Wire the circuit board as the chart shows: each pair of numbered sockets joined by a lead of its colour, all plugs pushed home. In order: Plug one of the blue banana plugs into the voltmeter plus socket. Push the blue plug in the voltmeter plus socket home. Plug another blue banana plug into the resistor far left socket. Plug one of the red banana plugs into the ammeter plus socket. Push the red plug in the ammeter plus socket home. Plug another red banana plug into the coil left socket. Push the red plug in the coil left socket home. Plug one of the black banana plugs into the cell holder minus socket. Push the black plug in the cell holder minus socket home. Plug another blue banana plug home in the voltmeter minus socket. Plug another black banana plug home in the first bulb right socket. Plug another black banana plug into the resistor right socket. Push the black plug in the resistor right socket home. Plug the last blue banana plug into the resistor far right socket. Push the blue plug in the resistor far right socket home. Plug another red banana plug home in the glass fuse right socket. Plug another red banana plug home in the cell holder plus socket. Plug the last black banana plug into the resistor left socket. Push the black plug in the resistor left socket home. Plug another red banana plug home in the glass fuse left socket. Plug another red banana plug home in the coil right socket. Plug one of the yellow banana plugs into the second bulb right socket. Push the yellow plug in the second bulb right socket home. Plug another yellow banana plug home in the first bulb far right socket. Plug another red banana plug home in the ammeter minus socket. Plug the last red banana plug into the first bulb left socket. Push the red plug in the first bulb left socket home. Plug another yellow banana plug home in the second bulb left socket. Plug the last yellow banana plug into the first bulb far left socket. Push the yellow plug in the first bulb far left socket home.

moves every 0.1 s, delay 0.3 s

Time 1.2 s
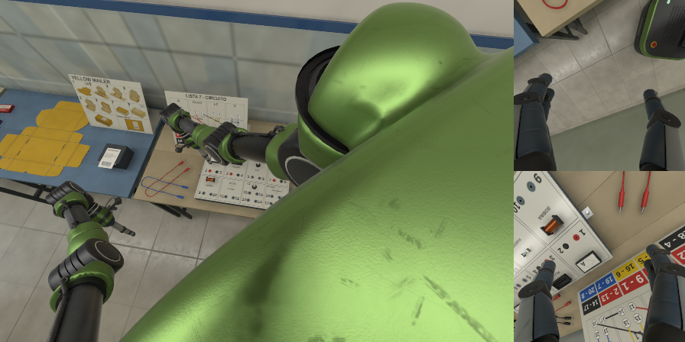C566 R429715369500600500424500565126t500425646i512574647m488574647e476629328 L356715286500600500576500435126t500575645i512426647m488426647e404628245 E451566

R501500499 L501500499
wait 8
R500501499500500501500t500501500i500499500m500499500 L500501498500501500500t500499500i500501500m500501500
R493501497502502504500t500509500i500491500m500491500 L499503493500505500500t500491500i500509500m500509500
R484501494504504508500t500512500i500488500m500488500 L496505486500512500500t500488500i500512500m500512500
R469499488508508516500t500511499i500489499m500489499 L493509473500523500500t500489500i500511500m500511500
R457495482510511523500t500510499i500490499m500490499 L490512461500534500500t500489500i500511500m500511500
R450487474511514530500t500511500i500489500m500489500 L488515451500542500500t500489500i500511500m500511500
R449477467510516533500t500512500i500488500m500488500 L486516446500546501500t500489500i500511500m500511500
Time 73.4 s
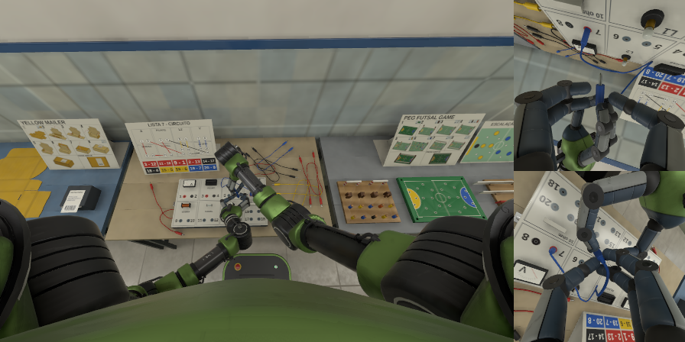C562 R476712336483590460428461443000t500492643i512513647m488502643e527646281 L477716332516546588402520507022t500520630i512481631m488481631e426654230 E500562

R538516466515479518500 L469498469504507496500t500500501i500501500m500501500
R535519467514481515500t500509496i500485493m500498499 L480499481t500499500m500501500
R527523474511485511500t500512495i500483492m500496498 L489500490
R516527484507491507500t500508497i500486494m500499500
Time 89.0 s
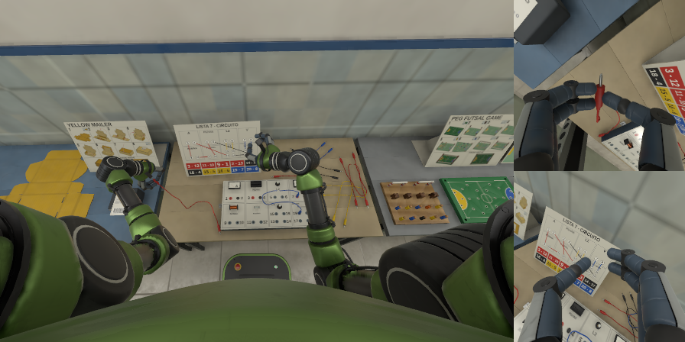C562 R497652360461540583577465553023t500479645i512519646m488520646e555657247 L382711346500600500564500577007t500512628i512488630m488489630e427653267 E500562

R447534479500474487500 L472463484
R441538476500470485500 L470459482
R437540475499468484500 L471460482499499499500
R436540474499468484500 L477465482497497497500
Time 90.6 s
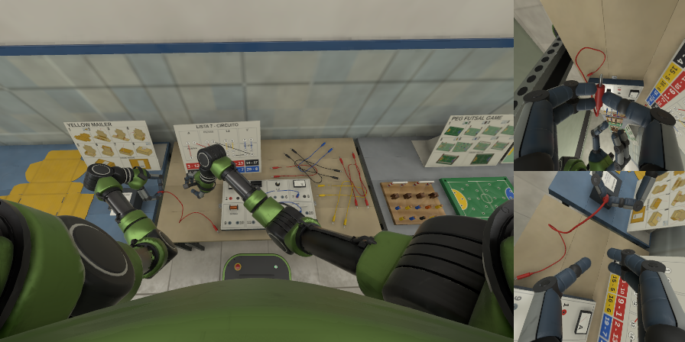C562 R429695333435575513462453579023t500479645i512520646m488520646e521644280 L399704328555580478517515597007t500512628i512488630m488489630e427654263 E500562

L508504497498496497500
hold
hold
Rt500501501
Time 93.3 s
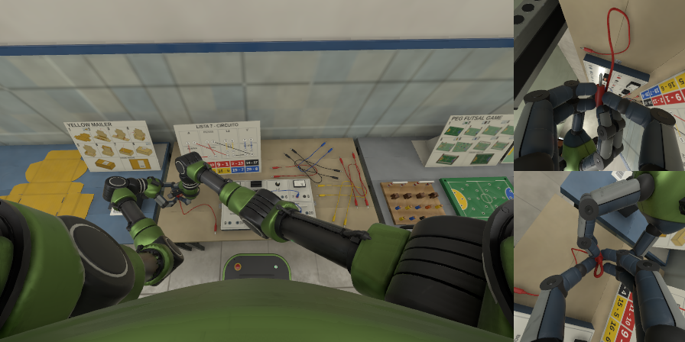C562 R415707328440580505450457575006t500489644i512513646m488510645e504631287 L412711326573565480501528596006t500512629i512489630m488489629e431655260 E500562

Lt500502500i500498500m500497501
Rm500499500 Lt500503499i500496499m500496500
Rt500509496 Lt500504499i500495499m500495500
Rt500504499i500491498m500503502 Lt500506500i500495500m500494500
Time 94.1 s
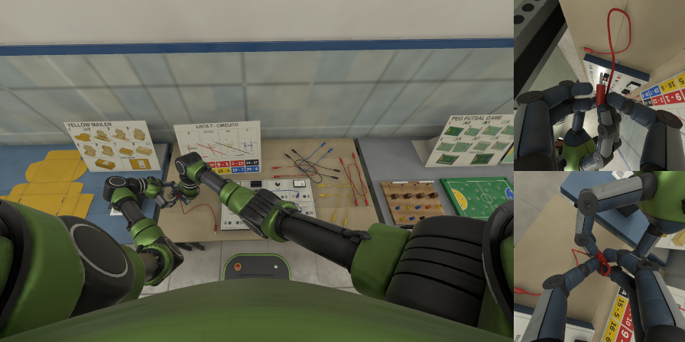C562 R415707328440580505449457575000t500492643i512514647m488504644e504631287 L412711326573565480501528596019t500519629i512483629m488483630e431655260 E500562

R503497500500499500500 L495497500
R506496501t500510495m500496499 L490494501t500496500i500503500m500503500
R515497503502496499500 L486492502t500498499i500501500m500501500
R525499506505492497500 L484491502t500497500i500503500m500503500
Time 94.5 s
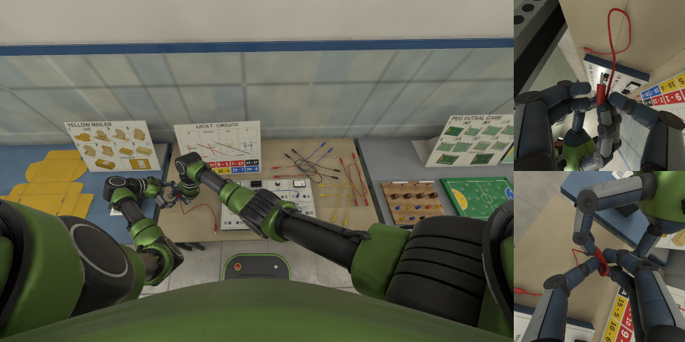C562 R415707328440580505449457575000t500493644i512514647m488503643e504631287 L412710326573565480501528596022t500521630i512481630m488481630e431655260 E500562

R541505509511485494500 L487493501t500498499i500501500m500501500
R554512511515478491500 L492495501t500499500i500501500m500501500
R565518513519472489500t500511494i500485494m500497498 L497497500t500498499i500501499m500502499
R571522514521469488500t500514493i500483493m500495497 Lt500501500i500500501m500500501
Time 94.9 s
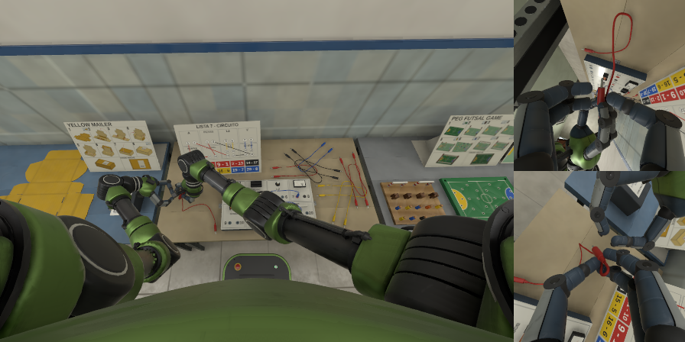C562 R420706329441581504444456571000t500493644i512514647m488502644e507633286 L407708326573565480501528596017t500517629i512483630m488484630e429654262 E500562

R574524515522467487500t500517491i500481492m500492496 Lt500500501i500501501
R574525515523467487500t500519489i500478490m500491495 Lm500500501
R569526514521469488500t500521487i500476489m500489494
R561527511519473489500t500523485i500474487m500488493
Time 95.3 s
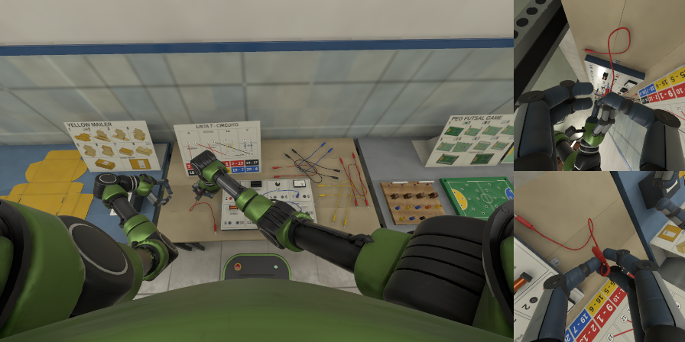C562 R440711334449586505422452540000t500494643i512514647m488501643e516641282 L405707327573565480501528596016t500517629i512484630m488484631e427654263 E500562

R545526508514480491500i500474488
R530523505510487494500t500522486
R515517503 L500501499
R507511501t500517490i500478490m500493496
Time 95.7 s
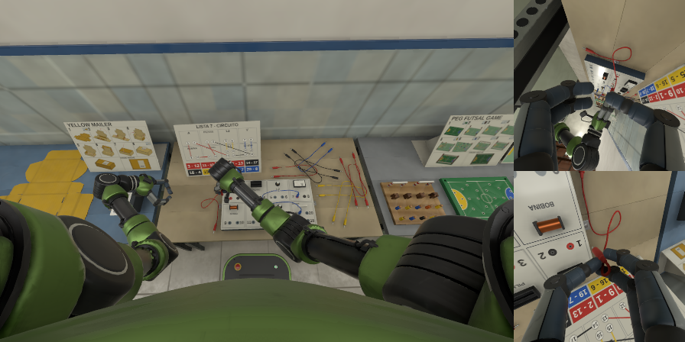C562 R460719338457590508410457505000t500495642i512514647m488500642e528649274 L405707327573565480501528596015t500517630i512485631m488484631e427654263 E500562

Rt500512494i500482493m500497499
Rt500508497i500486495m500501501
hold
hold
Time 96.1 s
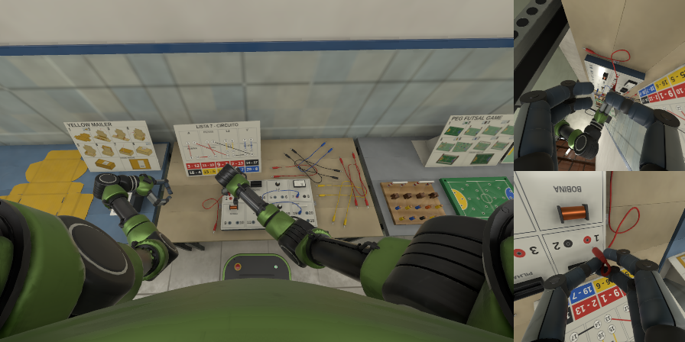C562 R467725340461591511408462491000t500495642i512514647m488500642e532651271 L405707327573565480501528596015t500517630i512485631m488484631e427654263 E500562

hold
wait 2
R501501499
R501504499499500500500
R501507499498500500500
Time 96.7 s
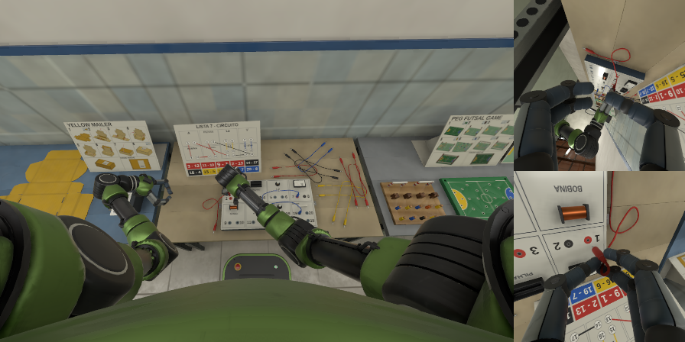C562 R467725340461591511408462491000t500494643i512514647m488502643e532651271 L405707327573565480501528596015t500517630i512485631m488484631e427654263 E500562

R500512500496500501500
R500515500495500501500
R501517500496500501500
R501515499
R501514499
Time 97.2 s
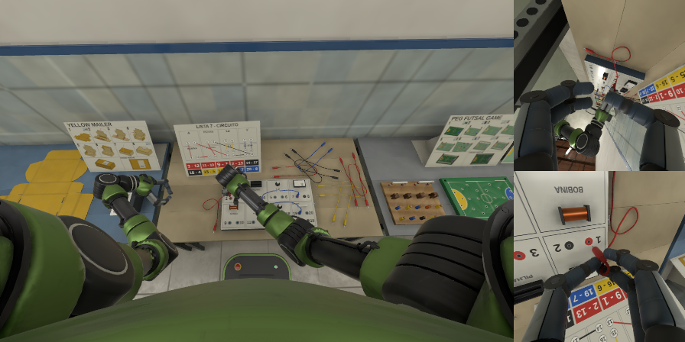C562 R467727340461591510408461492000t500494643i512514647m488502643e531650272 L405707327573565480501528596015t500517630i512485631m488484631e427654263 E500562

R501514498
R502514499
R502515498t500510495i500484494m500497498
R502515498t500512494i500481492m500494497
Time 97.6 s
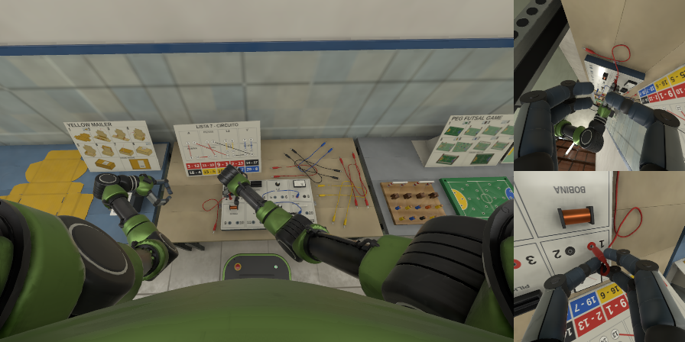C562 R467732340460591506408460493000t500494643i512514647m488502643e529649274 L405707327573565480501528596015t500517630i512485631m488484631e427654263 E500562

R501513498t500514492i500479491m500492496
R500510498t500517490i500477489m500490495
R500508499t500519489i500474488m500488494
R501508499t500521488i500472487m500487493
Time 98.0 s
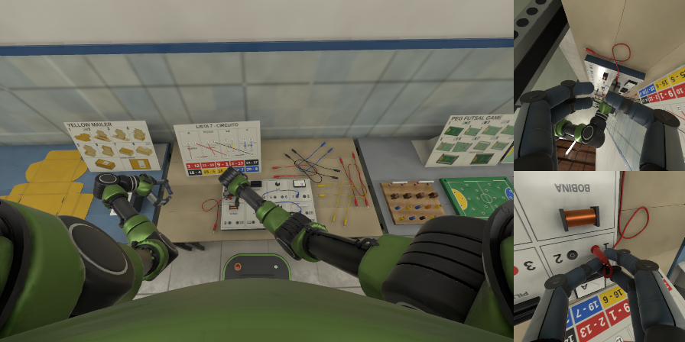C562 R467736340460591506408460493000t500496642i512515648m488502643e528649276 L405707327573565480501528596015t500517630i512485631m488484631e427654263 E500562

R501507500499500500500t500520488i500473487
R501506499t500512493i500479491m500494497
R501503499t500496501i500492496m500507502
R500500498t500486504i500501499m500516504
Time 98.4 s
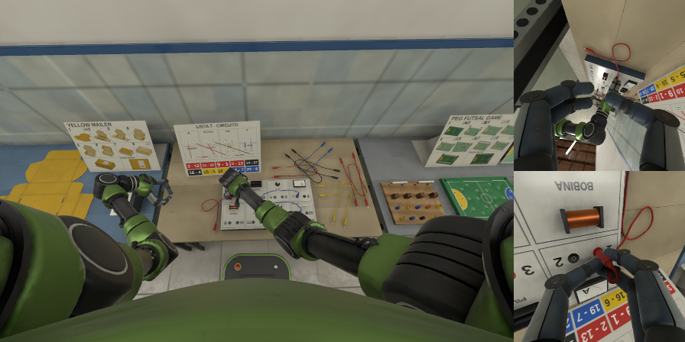C562 R467738340460591506408460493000t500497641i512515648m488501643e528648276 L405707327573565480501528596015t500517630i512485631m488484631e427654263 E500562

R500498498t500484505i500503499m500515504
R500497499t500485503
R500497500t500492501i500502499
Rt500495501m500502500
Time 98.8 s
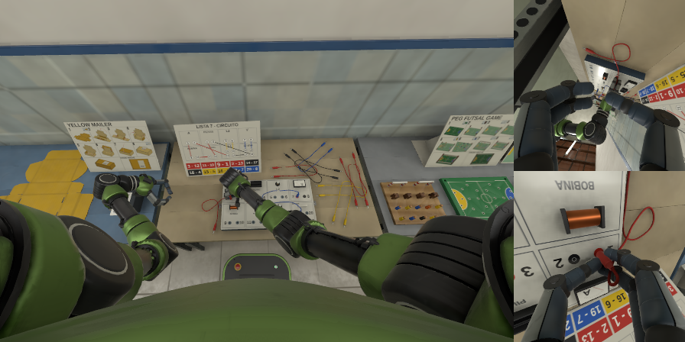C562 R468739340460591505408460494001t500493643i512516647m488506644e528648277 L405707327573565480501528596015t500517630i512485631m488484631e427654263 E500562

R500498499i500499500
R500492499i500499500
R500485499
R501479499t500502500
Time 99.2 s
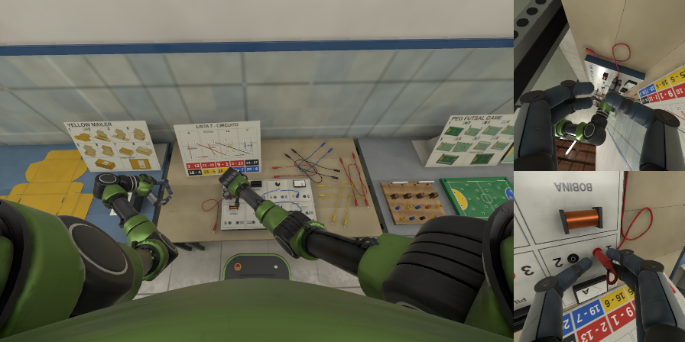C562 R467738340460592505408460494020t500481645i512518646m488517647e528648277 L405707327573565480501528596015t500517630i512485631m488484631e427654263 E500562

R501477499
R500481499
R500488500
hold
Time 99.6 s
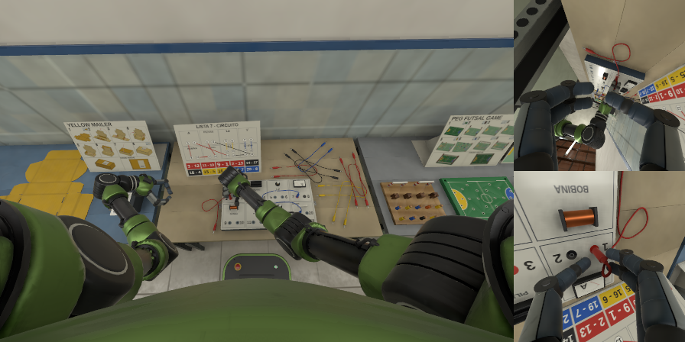C562 R467734340460592506408460494021t500479646i512517646m488517647e529649275 L405707327573565480501528596015t500517630i512485631m488484631e427654263 E500562

R501498499
hold
R501500499
hold
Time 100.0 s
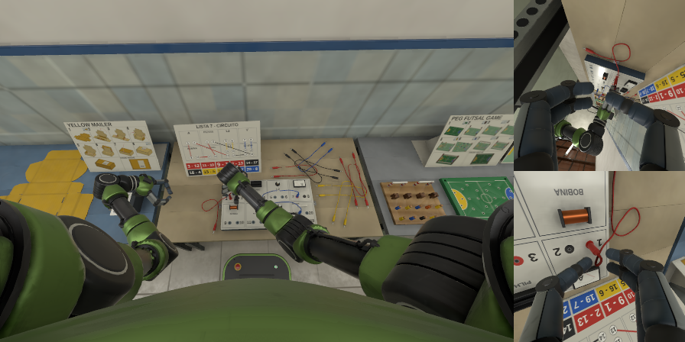C562 R467729340460592506408460494019t500481646i512517646m488517647e530649274 L405707327573565480501528596015t500517630i512485631m488484631e427654263 E500562

hold
R500500499502500498500t500503499i500499500m500498500
R499500499505500495500t500506498i500496499m500496499
R497500498508500491500t500502499i500499500m500498499
R496500497511500488500t500503500i500497500m500497500
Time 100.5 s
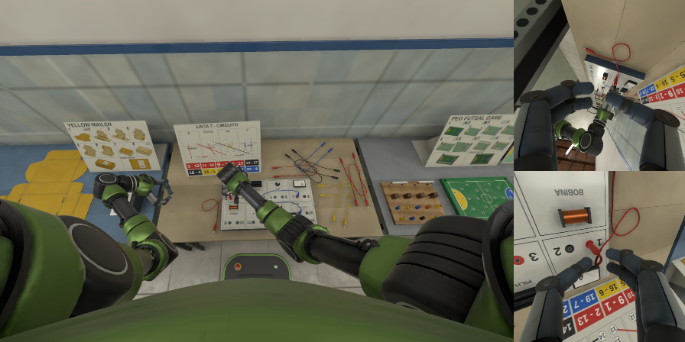C562 R467728340460592506408460494019t500481646i512517646m488517647e530650274 L405707327573565480501528596015t500517630i512485631m488484631e427654263 E500562

R497503497511500488500t500502500i500499500m500498500
R498505497509500490500t500510496i500493497m500492497
R499507498t500503500i500496500m500496500
R499508499503500497500t500502501
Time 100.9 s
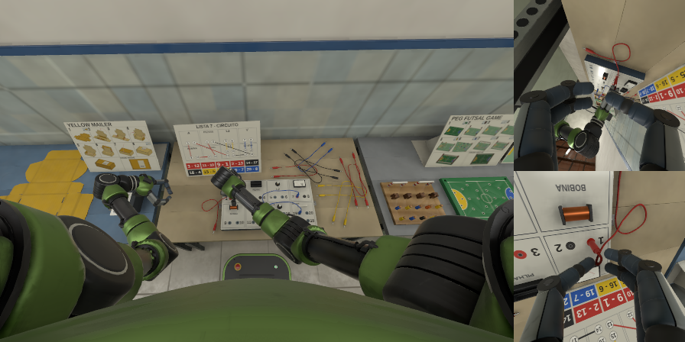C562 R466728340469594514405470491012t500485645i512515646m488514646e528649273 L405707327573565480501528596015t500517630i512485631m488484631e427654263 E500562

Rm500499502
R500504499t500502501i500497501m500497501
R501502499t500503500i500496500m500496500
Rt500504500i500496500m500495500
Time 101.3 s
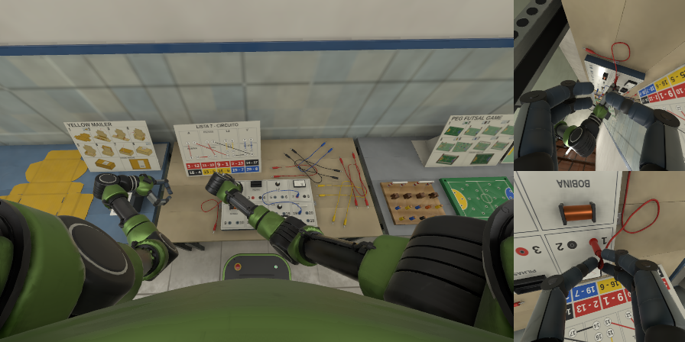C562 R466730340476595520403478489004t500489645i512511646m488510646e525648273 L405707327573565480501528596015t500517630i512485631m488484631e427654263 E500562

Rt500504500i500499500m500495500
Rt500499500m500495500
R501503499t500503499i500497499m500497499
R501505499t500514493i500487495m500489494
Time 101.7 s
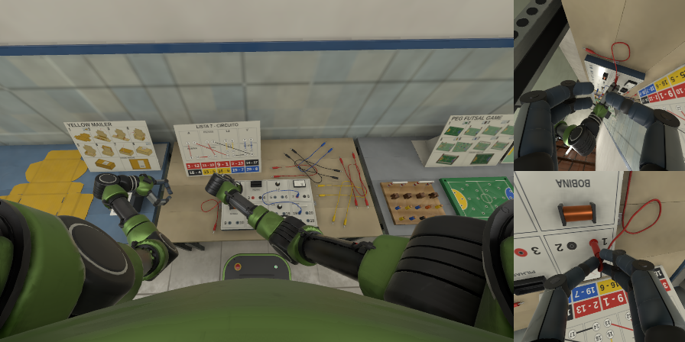C562 R466731340476595520403478489000t500492645i512509647m488506647e525648273 L405707327573565480501528596015t500517630i512485631m488484631e427654263 E500562

R500508500t500524486i500479490m500482489
R501511500t500528482i500476487m500478487
R501513500t500526483
R501516500m500481489
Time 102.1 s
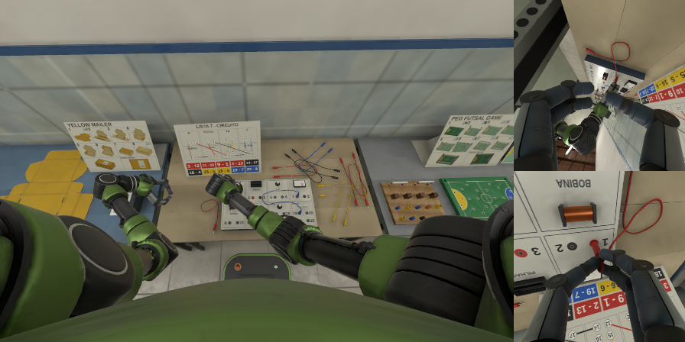C562 R466732340476595520403478489000t500494644i512508647m488502646e525648273 L405707327573565480501528596015t500517630i512485631m488484631e427654263 E500562

R501518500
R502518500
R502518499t500524485
R501518498t500523486i500476489m500483490
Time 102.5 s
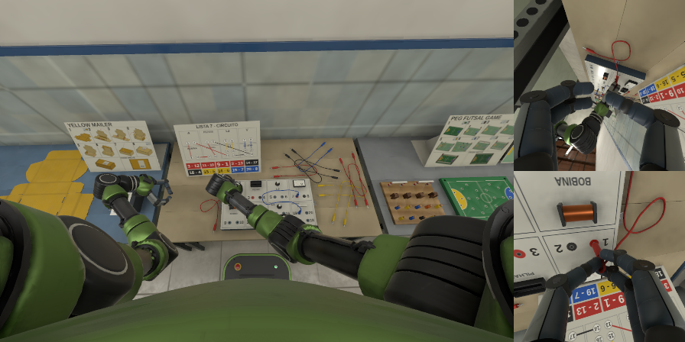C562 R466732341476595521403478489000t500496643i512509646m488500645e524648274 L405707327573565480501528596015t500517630i512485631m488484631e426654264 E500562

R500518498t500519489i500478492m500486492
R499517498t500516492i500481494m500489494
R499517499t500512495i500484496m500492496
R500515500t500510496i500486496m500494497
R500513500t500505498i500491498m500499499
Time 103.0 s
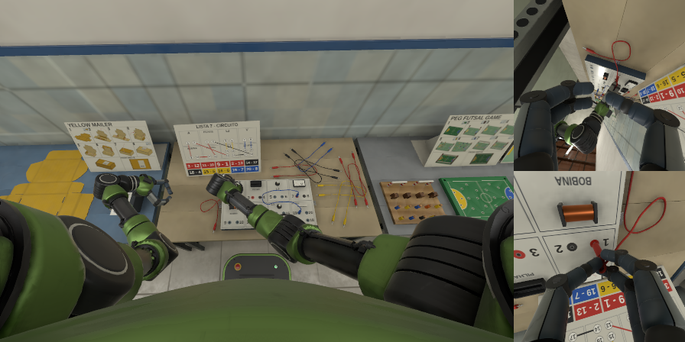C562 R466733341475595521403477489000t500496643i512510645m488500645e523648275 L405707327573565481501528596015t500517630i512485631m488484631e426654264 E500562

R501510499t500494501i500501500m500509501
R501507498t500486502i500507501m500516501
R501504498t500485504i500508502m500516502
R500501498t500485504i500507502
Rt500494501i500503501m500504501
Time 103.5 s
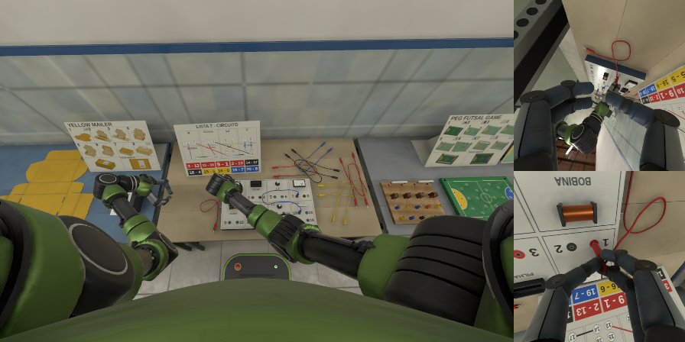C562 R466733341476595520403478489000t500495642i512510645m488503645e524648275 L405707327573565481501528596015t500517630i512485631m488484631e426654264 E500562

R501497498t500499500i500501500m500501500
R501498498t500502500
R501495499t500502500
R501491499
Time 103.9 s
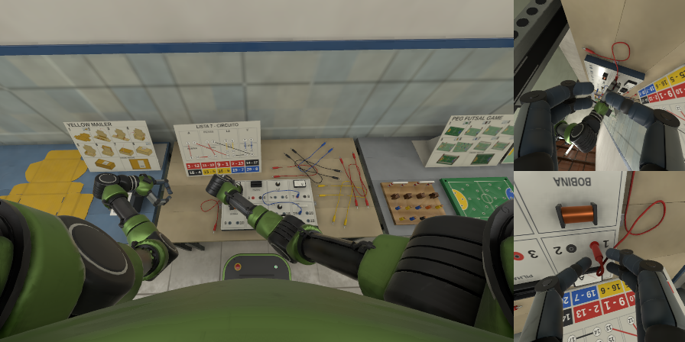C562 R466733339476595520403478489021t500479646i512518647m488517647e524648273 L405707327573565480501528596015t500517630i512485631m488484631e427654262 E500562

R501488499
R501487499
R501490499
R500494500
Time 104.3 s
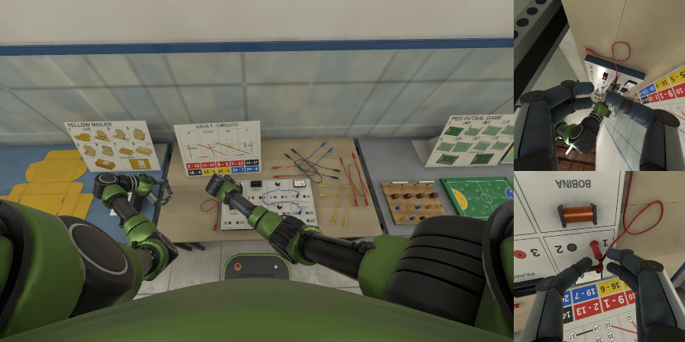C562 R466732339476595520403478489019t500481646i512518647m488517647e525648273 L405707327573565480501528596015t500517630i512485631m488484631e427654263 E500562

hold
hold
hold
hold
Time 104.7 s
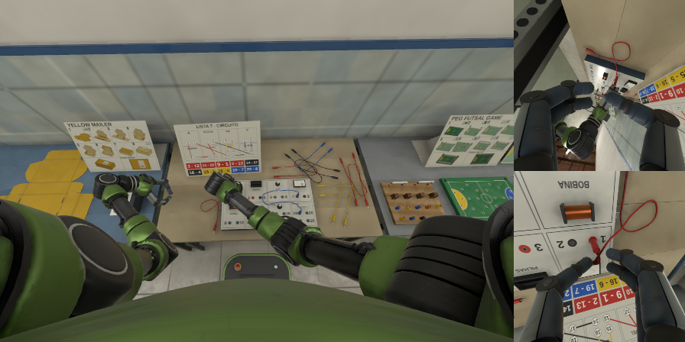C562 R466728339476595520403478489019t500481646i512518647m488517647e526649272 L405707327573565480501528596015t500517630i512485631m488484631e427654263 E500562

R501503499t500503499i500498500m500498500
R501505499t500508497i500495498m500495498
R501507499t500503500i500497500m500498500
R501509499t500508497i500494498m500494498
R501508499t500500501i500499501m500499501
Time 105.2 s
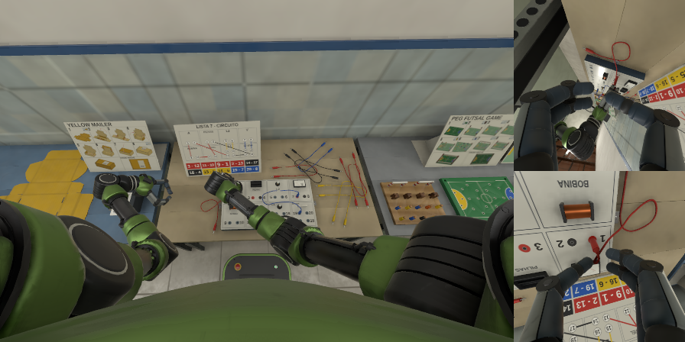C562 R466728340476595520403478489017t500483645i512517647m488516647e526649272 L405707327573565480501528596015t500517630i512485631m488484631e427654263 E500562

R501507499t500502501i500497501m500497501
Rt500501502i500498501m500498501
Rt500503501i500496500m500496500
Rt500505500i500495500m500495500
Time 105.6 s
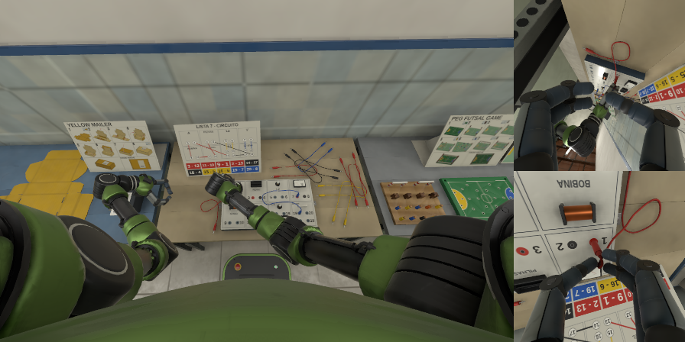C562 R466730339476595520403478489008t500488644i512513646m488512646e525648272 L405707327573565480501528596015t500517630i512485631m488484631e427654263 E500562

Rt500505500i500495500m500495500
R500501499t500505500i500499500m500495500
R500502499t500501500m500495500
R500503499i500500499m500495500
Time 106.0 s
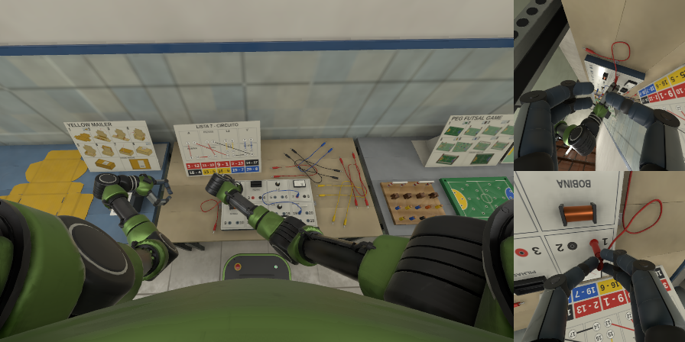C562 R466731339476595520403478489000t500491646i512509647m488508647e525648273 L405707327573565480501528596015t500517630i512485631m488484631e427654263 E500562

R501506499t500505498i500496498m500498499
R501508500t500516492i500487495m500490495
R501511500t500526484i500479490m500483489
R501513500t500528481i500475487m500479487
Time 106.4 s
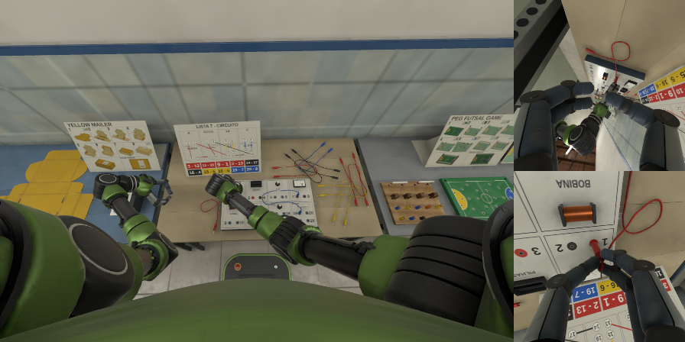C562 R466731339476595520403478489000t500492646i512510647m488503647e525648273 L405707327573565480501528596015t500517630i512485631m488484631e427654263 E500562

R501515499
R501515498499500500500t500526483m500482490
R501516498
Rm500483490
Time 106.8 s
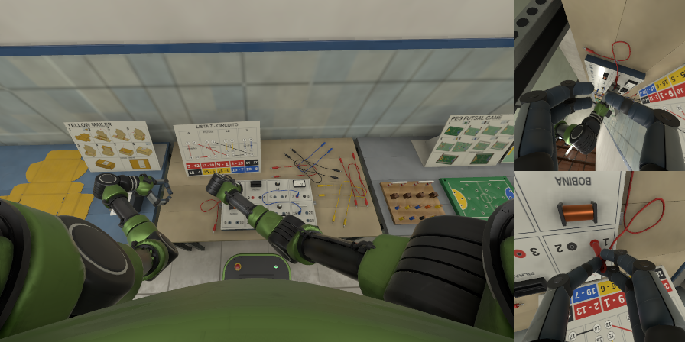C562 R466732340476595521403478489000t500497644i512510646m488500644e524648274 L405707327573565480501528596015t500517630i512485631m488484631e426654263 E500562

hold
hold
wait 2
R501514498
hold
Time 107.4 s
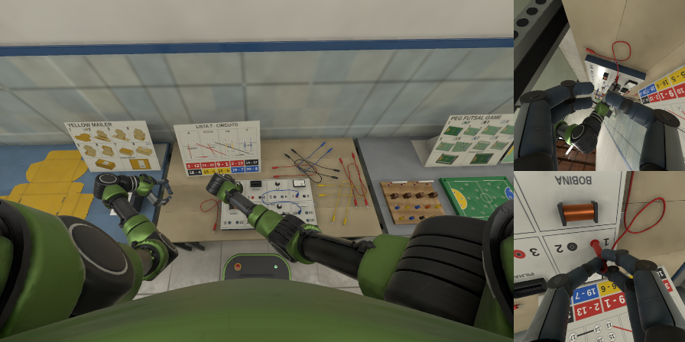C562 R466733341476595520403477489000t500497643i512511646m488500644e523648275 L405707327573565480501528596015t500517630i512485631m488484631e426654264 E500562

R502514498
hold
R503514498
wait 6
R502512498
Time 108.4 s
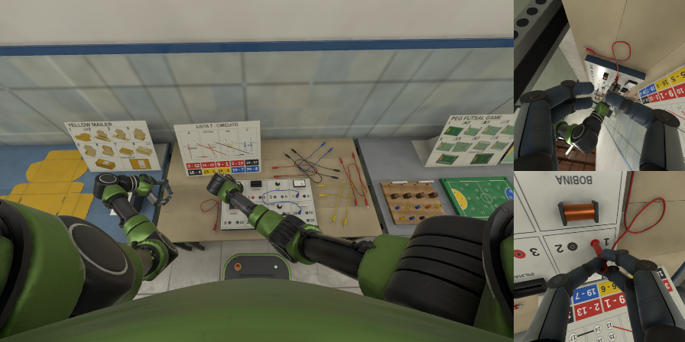C562 R466733341475595520403477489000t500497643i512511646m488500644e524648274 L405707327573565480501528596015t500517630i512485631m488484631e427654263 E500562

R502511498
R502508498
R502506498
R502504498
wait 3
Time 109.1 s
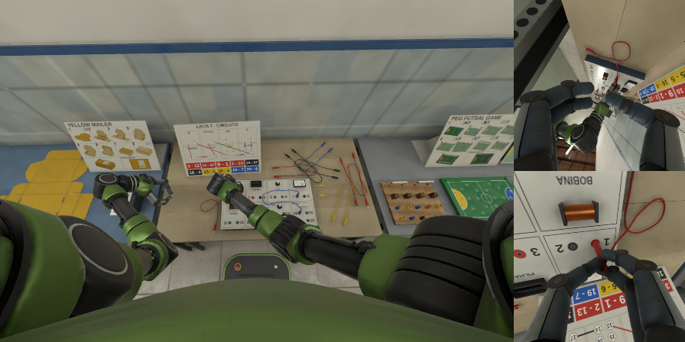C562 R466732341475595520403477489000t500497643i512511646m488500644e524648274 L405707327573565480501528596015t500517630i512485631m488484631e427654263 E500562

R502507498
R501509498
R502511498
R502513498
R502513498
R502514498
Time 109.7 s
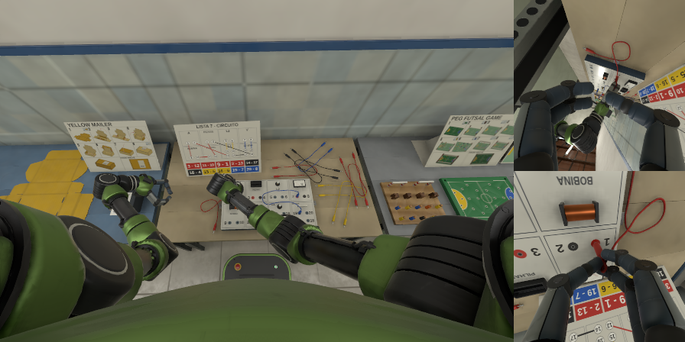C562 R466733340476595520403477489000t500497643i512511646m488500644e525648274 L405707327573565480501528596015t500517630i512485631m488484631e427654263 E500562

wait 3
R502512498
R502511497
R502508497
R503506496
R503504496
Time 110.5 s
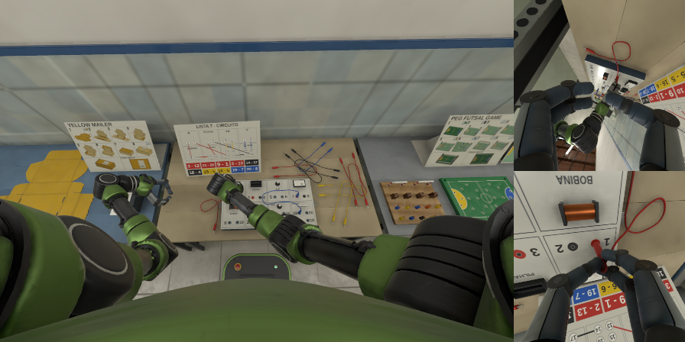C562 R466733341475595520403477489000t500497643i512511646m488500644e524648274 L405707327573565480501528596015t500517630i512485631m488484631e427654263 E500562

R503503496
hold
R501505497
R501507498
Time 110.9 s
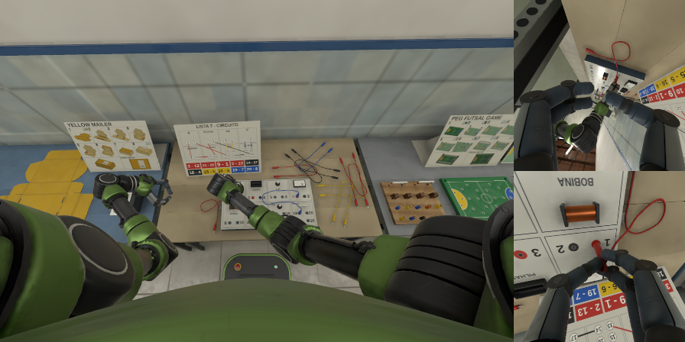C562 R467733340476595520403477489000t500497643i512511646m488500644e525648273 L405707327573565480501528596015t500517630i512485631m488484631e427654263 E500562

R501508498
R501510498
R502511498
R501510498
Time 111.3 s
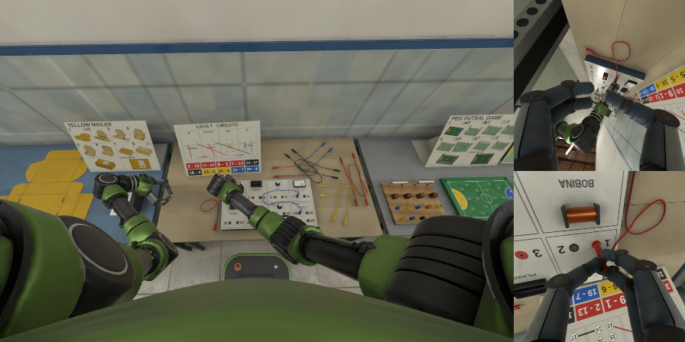C562 R467733340476595520403477489000t500497643i512511646m488500644e525648273 L405707327573565480501528596015t500517630i512485631m488484631e427654263 E500562

hold
hold
hold
R501509498
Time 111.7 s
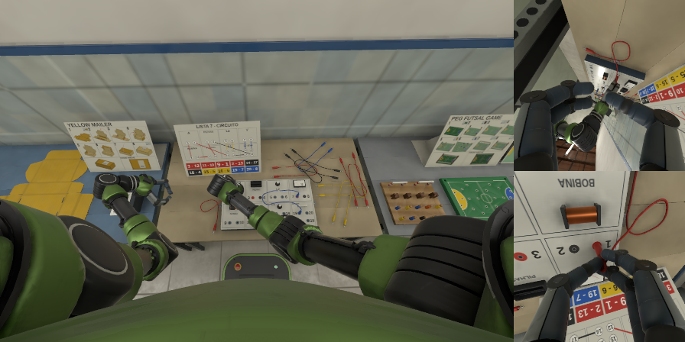C562 R467734340476595520403477489000t500497643i512511646m488500644e525648273 L405707327573565480501528596015t500517630i512485631m488484631e427654263 E500562

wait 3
R501507498i500475489
R501506498t500516490i500482492m500491494
R501503498t500499499i500496498m500506500
R500501498t500486502i500505500m500516502
R500500498t500484503i500507501m500517503
R500498499t500483502i500508501m500516502
